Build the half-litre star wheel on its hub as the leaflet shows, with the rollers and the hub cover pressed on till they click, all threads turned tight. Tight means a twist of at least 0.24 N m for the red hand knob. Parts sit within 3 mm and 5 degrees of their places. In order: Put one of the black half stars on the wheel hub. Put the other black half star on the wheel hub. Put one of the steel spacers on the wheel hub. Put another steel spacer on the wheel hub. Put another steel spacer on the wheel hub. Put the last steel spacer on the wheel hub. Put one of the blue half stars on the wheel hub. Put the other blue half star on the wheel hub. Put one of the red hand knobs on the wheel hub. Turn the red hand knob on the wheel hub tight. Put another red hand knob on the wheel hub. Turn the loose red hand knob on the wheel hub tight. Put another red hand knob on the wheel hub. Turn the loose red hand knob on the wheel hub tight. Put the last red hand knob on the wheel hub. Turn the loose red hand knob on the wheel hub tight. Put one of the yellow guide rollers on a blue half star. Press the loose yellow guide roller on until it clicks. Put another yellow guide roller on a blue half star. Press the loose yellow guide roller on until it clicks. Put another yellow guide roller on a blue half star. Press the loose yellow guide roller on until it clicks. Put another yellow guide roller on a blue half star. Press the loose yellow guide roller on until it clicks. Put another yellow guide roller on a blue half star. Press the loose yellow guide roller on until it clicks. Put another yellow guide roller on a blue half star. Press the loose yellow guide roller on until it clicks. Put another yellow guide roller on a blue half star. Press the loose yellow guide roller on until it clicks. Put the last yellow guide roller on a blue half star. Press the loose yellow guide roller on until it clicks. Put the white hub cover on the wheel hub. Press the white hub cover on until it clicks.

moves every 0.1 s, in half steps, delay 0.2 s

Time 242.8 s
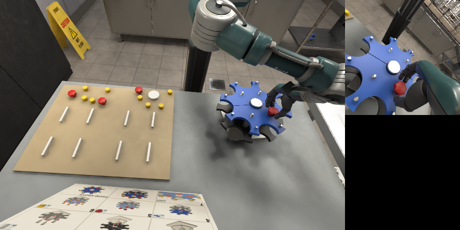C554 R592613340502600492488508599038t515520624i524573625m507573625r490540566l479539560e528551360

R496500499497396503500
R498500499499430502500
R500498500499468502500
R499500502
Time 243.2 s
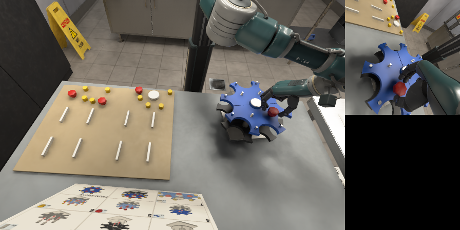C554 R592613340507600495423509563038t515520624i524573625m507573625r490540566l479539560e538548361

hold
Rt500501500i500499500
R501500503t500504500i500496500m500496500
hold
Rt500499500i500496500m500496500
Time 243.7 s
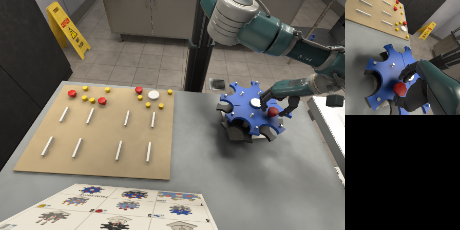C554 R592613340507600495418509557038t515520624i524573625m507573625r490540566l479539560e539547362

R501500503500502500500i500496500m500496500
Ri500496500m500496500
R501498503500504500500i500496500m500496500
R501498503500522500500i500496500m500501500
